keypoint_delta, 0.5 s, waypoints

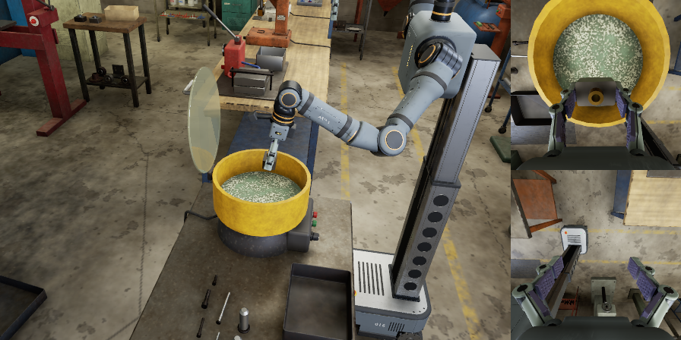R 348 443 1827, 0 100 0, 17 0 99, 106. L 67 700 1090, -19 98 3, 16 0 99, 59. Camera 997, 2 56 83, 100 -3 0

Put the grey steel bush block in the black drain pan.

R501499498499501497501501505 L540525317479499482539505504
